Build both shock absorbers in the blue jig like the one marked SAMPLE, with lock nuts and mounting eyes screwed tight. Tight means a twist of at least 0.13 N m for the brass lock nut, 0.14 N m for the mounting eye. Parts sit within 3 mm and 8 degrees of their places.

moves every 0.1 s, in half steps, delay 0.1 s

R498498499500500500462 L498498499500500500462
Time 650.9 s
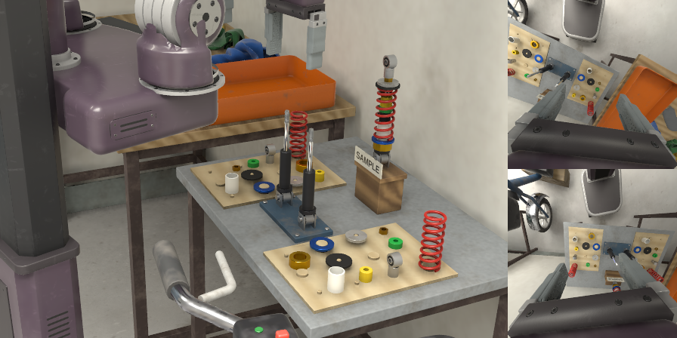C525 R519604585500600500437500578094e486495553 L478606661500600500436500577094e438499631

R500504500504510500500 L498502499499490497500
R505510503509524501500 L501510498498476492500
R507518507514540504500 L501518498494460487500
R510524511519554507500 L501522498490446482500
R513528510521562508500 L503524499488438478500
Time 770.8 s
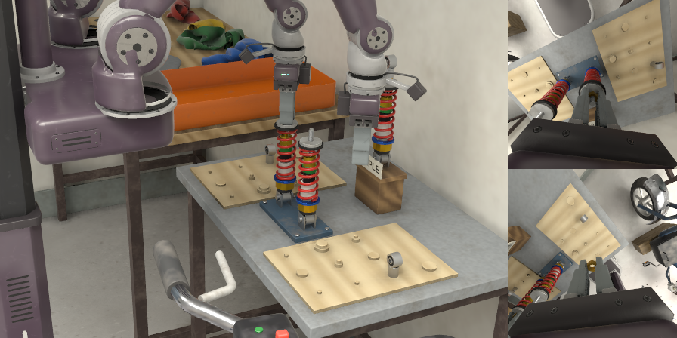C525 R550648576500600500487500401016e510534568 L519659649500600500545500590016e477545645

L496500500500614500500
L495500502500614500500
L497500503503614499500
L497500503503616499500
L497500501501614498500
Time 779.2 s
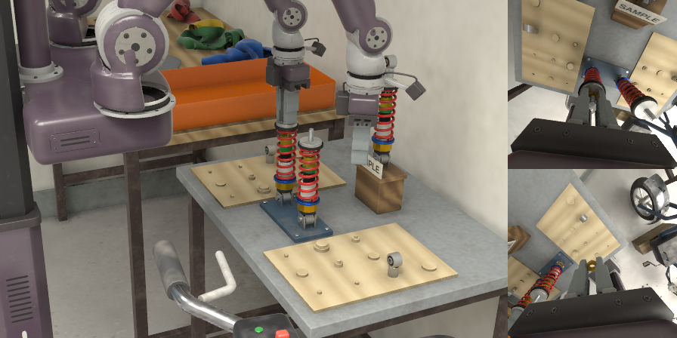C525 R549648576501600500487500401016e510534568 L518659649500600500552500414016e478546645

L497526501500530500500
L497526501500530500500
R501498503
L497526501500512500500
hold
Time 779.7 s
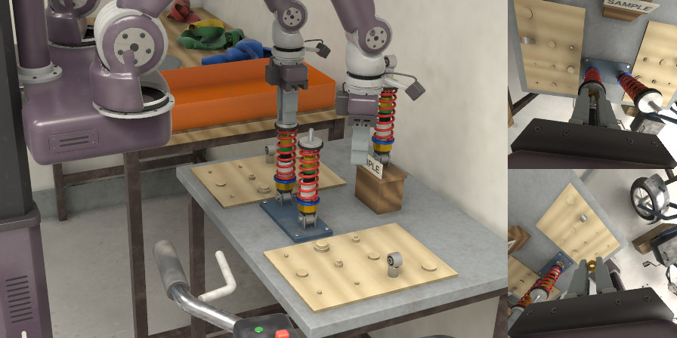C525 R549648576501600500487500401016e510534568 L518659649500600500538500408016e477546645

hold
L497512501500504500500
L497502501500502500515
L497498501500500500500
hold
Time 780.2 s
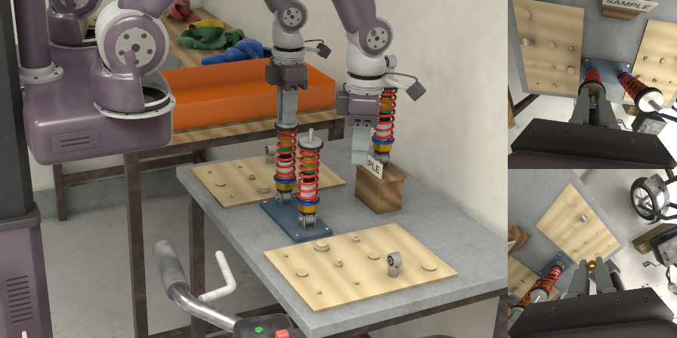C525 R550648576500600500487500401016e510534568 L518659649499600500537500407031e477545645

hold
hold
hold
hold
R489498519 L498474504500484500503
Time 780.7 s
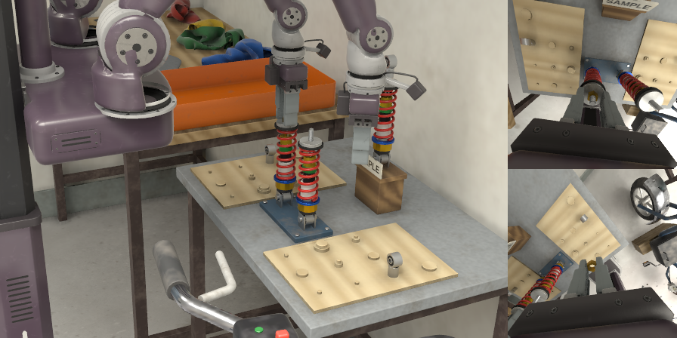C525 R550648576500600500487500401016e510534568 L518659649500600500537500407031e477545645

R477498542 L496452514500464500500
R464498565500500500500 L491460540501440498500
R456498581 L488488565500424500500
R455498589 L488526580500426500500
R454500591 L489556587500434500500
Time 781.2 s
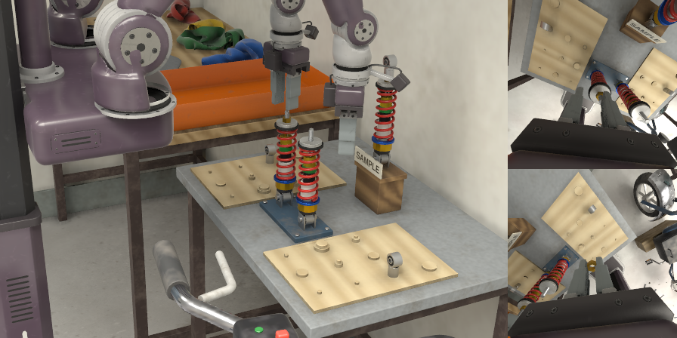C525 R542648591501600499487500401016e505533578 L517653659500600500575500434034e474542652

R455500589 L489568587500442500500
R455498589501500503500 L488570585501444498500
R455498585 L486572584503444499500
R458498578 L486572584503444499500
R467500562 L488572585503444499500
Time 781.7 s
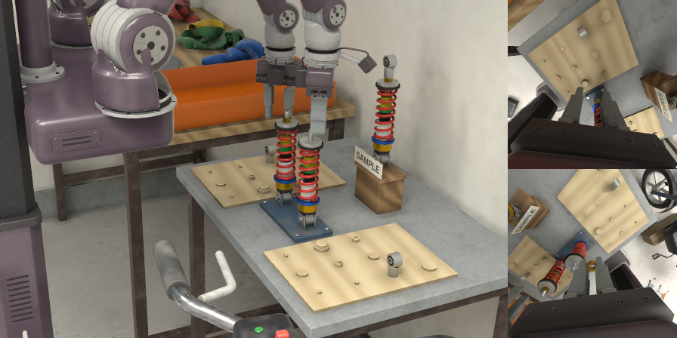C525 R531648615500600499487499401016e498535591 L514672682500600499598500483034e478558668

R477498542 L487572586503442499500
R488498521 L488568585503444499500
L489564578503448499500
L492552560503460499500
L493536541503472499500
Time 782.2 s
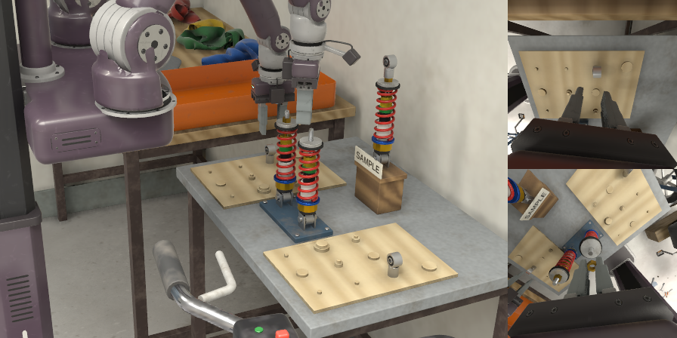C525 R528648623500600500487500401016e496535594 L511691705499600499594501535034e477577681

L497516521503484499500
L498504505
hold
hold
hold
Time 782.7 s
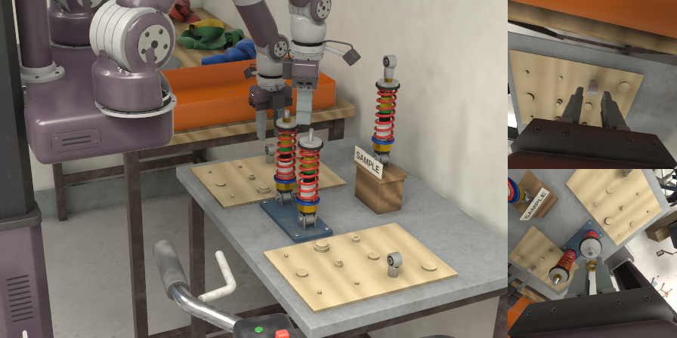C525 R528648623499600500487500401016e496535594 L510694707500600500591500542034e477579683

hold
hold
hold
hold
R500500496 L502498496
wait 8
R512504497 L502508496
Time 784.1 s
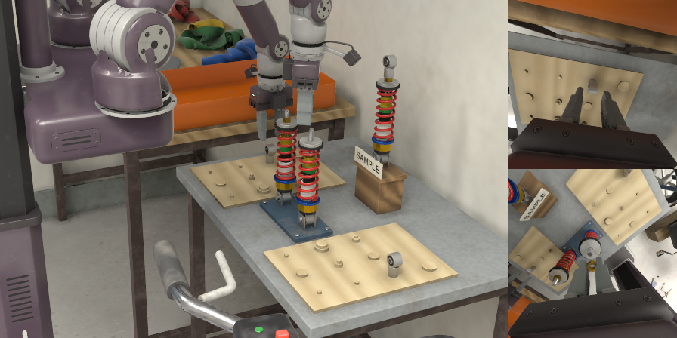C525 R528648623499600500487500401016e497536594 L511694707500600500591500541034e477579683

R524510496 L502522496
R520510496501500498500 L502544496500498500500
R508508497 L501556498
R498508499 L499542497
R496508498 L498518499501500498466
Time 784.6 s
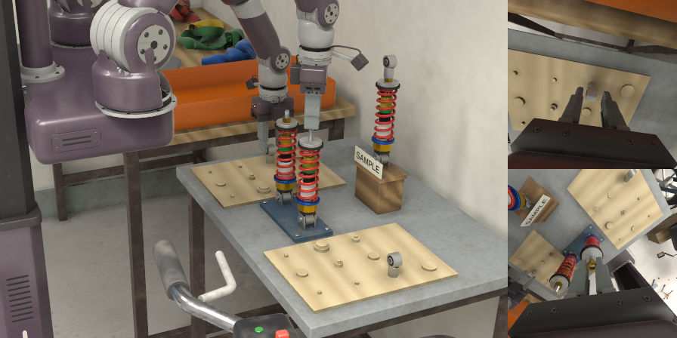C525 R532650622500600500487500401016e499538595 L511704707499600500591501542034e478590683

R499506497
R499508497 L499500497
R499514497
R499522497
R499520497
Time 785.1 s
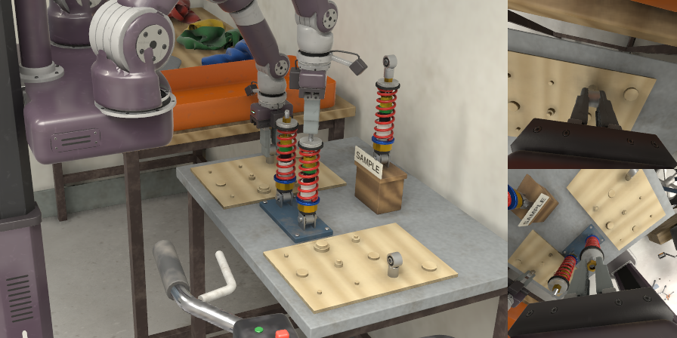C525 R531654622500600500487500401016e500541596 L511705707500600500591500542018e478590683

R499516497
R499510497
hold
hold
R500504496500548500500 L499482497
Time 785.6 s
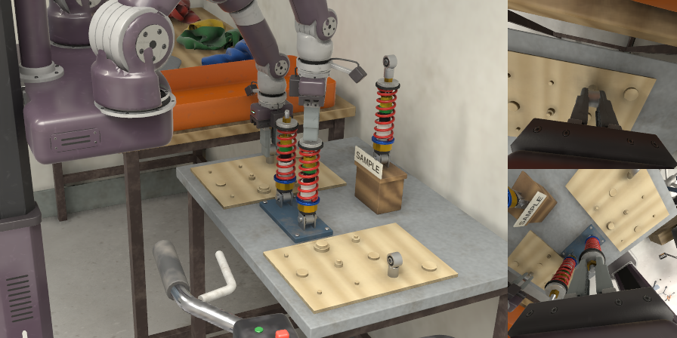C525 R531656622500600500487500401016e501542597 L511705707500600500591500542018e478590683

R500504496500594500500 L496462494
R500504496500612500500 L488436488
R500504496500612500500 L479418477
R500504496500612500500 L475404473
R500504496500616500500 L471398472
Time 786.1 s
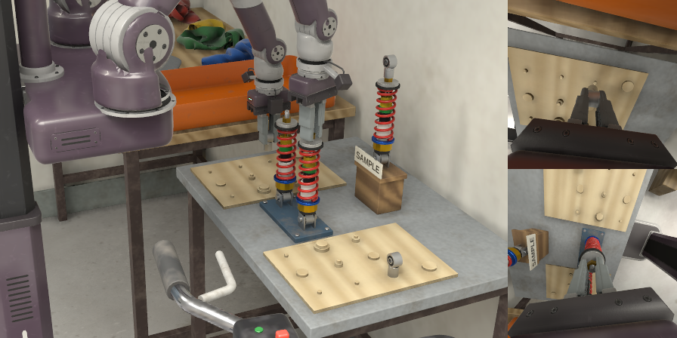C525 R532656623500600500411500454016e501542597 L508688703501600501591499542018e476571681

R498504495500614500500 L472396470
R498504495499614502500 L472394470
R498504495499614502500 L472396470
R498504495500616500500 L472394470
R498504495500616500500 L472398470
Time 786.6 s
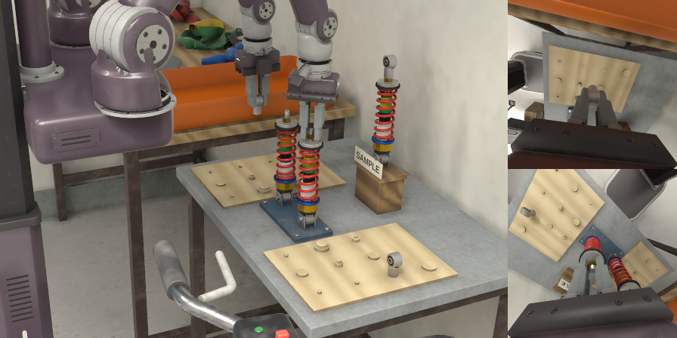C525 R532656623500600500416500554016e501542596 L501660696501600501591499542018e467545673

R498504495499614502500 L473406472
R498504495499614502500 L478424477
R498504495500614500500 L485446484
R497504497499616502500 L493472490
R497504497499616502500
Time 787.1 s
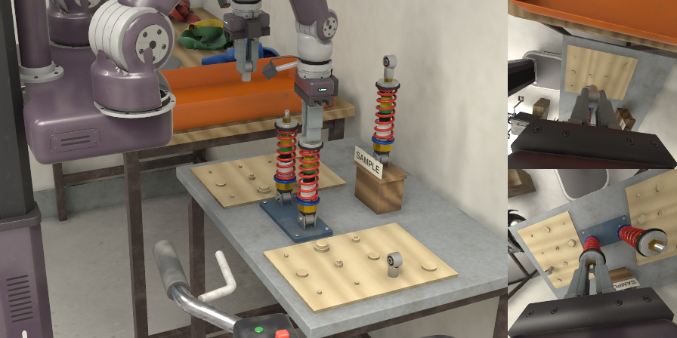C525 R532656622500600500494500600016e501543597 L496644692500600501591499542018e458532667

R497504497500616500500 L499496497
R497504497500616500500
R497504497499614502500
R497504497499614502500
R497504497500614500500
